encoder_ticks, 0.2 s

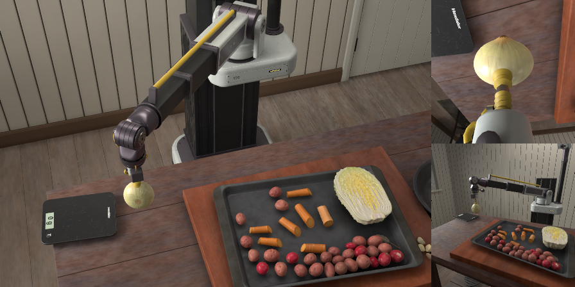R joints 38 101 171 171 0 -101 -38, 683 -502 181, 0 0 -100, 0 100 0, 0. Torso joints 577. Camera 1825 -601 1482, -68 19 -71, 28 96 0
2486,3197,171,171,2049,898,1610,0,577

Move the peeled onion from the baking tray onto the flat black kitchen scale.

2532,3191,180,180,2048,905,1564,0,577
